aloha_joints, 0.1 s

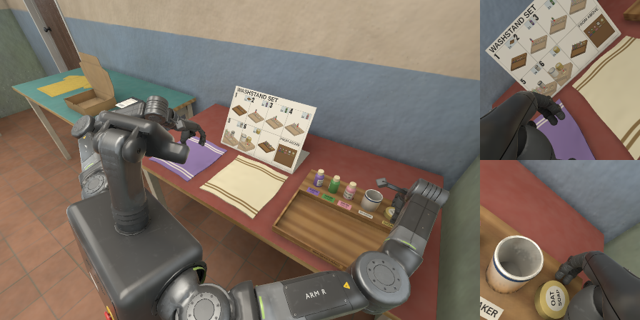R joints 101 38 -83 39 90 -57 -9, 742 -394 51, 0 0 -100, 99 15 0, 60, tips 15 9 124, 24 84 126, 6 84 125, -10 41 65, -21 39 59. L joints 121 78 -80 132 83 -88 53, 418 295 168, 0 0 -100, -100 0 0, 57, tips 15 -11 124, 24 -83 125, 6 -83 126, -10 -40 66, -22 -39 59. Torso joints 159. Base. Camera 23 -363 707, 54 55 -64, 70 -72 -2
[2.116, 1.369, -1.389, 2.305, 1.449, -1.528, 0.932, 0.59, 0.015, -0.011, 0.124, 0.024, -0.083, 0.125, 0.006, -0.083, 0.126, -0.010, -0.040, 0.066, -0.022, -0.039, 0.059, 1.763, 0.666, -1.445, 0.684, 1.574, -1.000, -0.160, 0.62, 0.015, 0.009, 0.124, 0.024, 0.084, 0.126, 0.006, 0.084, 0.125, -0.010, 0.041, 0.065, -0.021, 0.039, 0.059, 0.159, 0.000, 0.000, 0.000]

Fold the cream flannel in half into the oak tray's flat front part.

[2.105, 1.359, -1.395, 2.303, 1.434, -1.519, 0.941, 0.48, 0.015, -0.017, 0.124, 0.024, -0.077, 0.125, 0.006, -0.078, 0.126, -0.010, -0.040, 0.065, -0.021, -0.040, 0.059, 1.800, 0.665, -1.439, 0.690, 1.564, -1.040, -0.149, 0.53, 0.015, 0.014, 0.124, 0.024, 0.079, 0.126, 0.006, 0.079, 0.125, -0.010, 0.040, 0.066, -0.021, 0.039, 0.059, 0.159, 0.000, 0.000, 0.000]
